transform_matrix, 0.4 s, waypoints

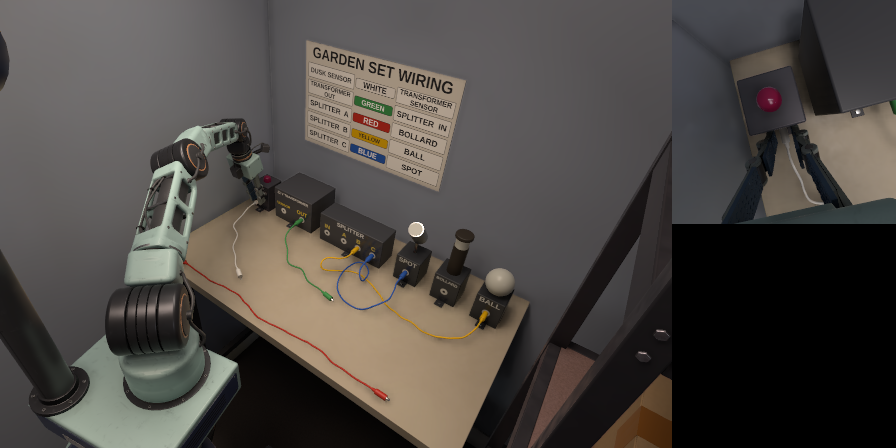R 731 268 62, 25 -6 -97, -21 -98 0, 27. Base. Camera -257 -420 857, 74 29 -60, 40 -91 6
matrix: 0.943 -0.214 0.254 0.731 -0.206 -0.977 -0.057 0.268 0.260 0.001 -0.965 0.062; gripper: 0.027
base: 0.000 0.000 0.000

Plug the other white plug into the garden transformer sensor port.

matrix: 0.902 -0.355 0.244 0.706 -0.343 -0.935 -0.093 0.260 0.261 0.000 -0.965 0.088; gripper: 0.032
base: 0.000 0.000 -0.001
